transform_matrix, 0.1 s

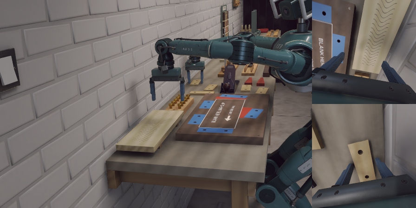R 606 -386 15, 0 0 -100, 100 5 0, 66. L 546 407 126, 0 -1 -100, 100 0 0, 110. Base. Camera 103 1863 523, 31 -91 -27, -95 -30 -6
right matrix: -0.052 0.999 -0.002 0.606 0.999 0.052 -0.001 -0.386 -0.001 -0.002 -1.000 0.015; gripper: 0.066
left matrix: -0.001 1.000 -0.003 0.546 1.000 0.001 -0.011 0.407 -0.011 -0.003 -1.000 0.126; gripper: 0.110
base: 0.000 0.000 0.000

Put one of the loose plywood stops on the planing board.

right matrix: -0.052 0.999 -0.002 0.606 0.999 0.052 -0.001 -0.386 -0.001 -0.002 -1.000 0.016; gripper: 0.038
